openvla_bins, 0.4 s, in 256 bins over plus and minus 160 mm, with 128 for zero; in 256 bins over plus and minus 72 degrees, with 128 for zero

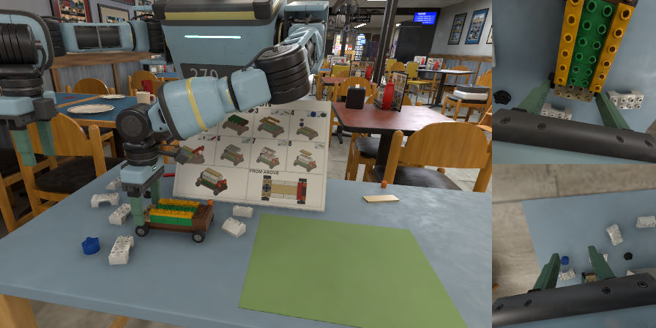R -422 -19 597, -3 93 38, 2 -37 93, 49. L -228 106 681, -3 93 37, -14 36 -92, 79. Base. Camera 401, 2 -93 -37

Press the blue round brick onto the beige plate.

129 128 128 128 128 128 113 130 103 119 128 129 128 182 128 128 128
